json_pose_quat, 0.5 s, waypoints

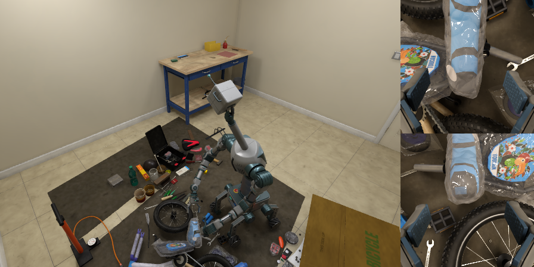R 497 -97 239, 30 68 -67, 95 -14 29, 96. L 513 92 239, 19 -46 -86, -95 13 -28, 96. Base. Camera 920 969 1966, -33 -74 -59, -92 40 2
{"right": {"position": [0.497, -0.097, 0.239], "rotation": [0.151, -0.652, -0.640, -0.378], "gripper": 0.096}, "left": {"position": [0.513, 0.092, 0.239], "rotation": [0.074, 0.610, -0.748, 0.249], "gripper": 0.096}, "base": [0.000, 0.000, 0.000]}

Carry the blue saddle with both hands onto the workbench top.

{"right": {"position": [0.527, -0.022, 0.170], "rotation": [0.145, -0.650, -0.644, -0.377]}, "left": {"position": [0.537, 0.044, 0.155], "rotation": [0.072, 0.611, -0.746, 0.252]}}
